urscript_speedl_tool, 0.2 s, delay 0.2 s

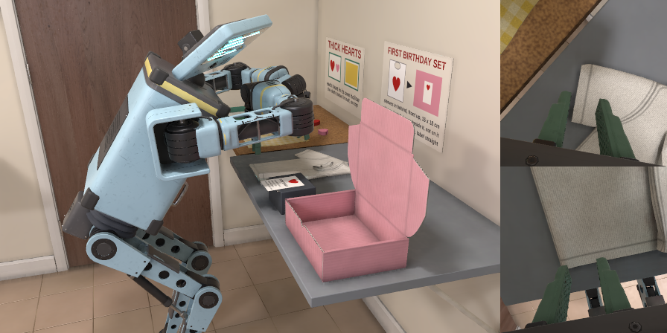R 2 598 1643, 2 100 -2, 24 -2 -97, 29. L 181 597 1779, 19 97 18, 68 0 -73, 29. Base. Camera 672, -1 37 93, 100 4 0

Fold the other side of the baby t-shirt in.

speedl(in_tool([0.000, 0.000, 0.000, 0.00, 0.00, 0.00]), a=5) # right
rq_move(187) # right
speedl(in_tool([0.000, 0.000, 0.000, 0.00, 0.00, 0.00]), a=5) # left
rq_move(189) # left
set_base([0.000, 0.000, 0.00])
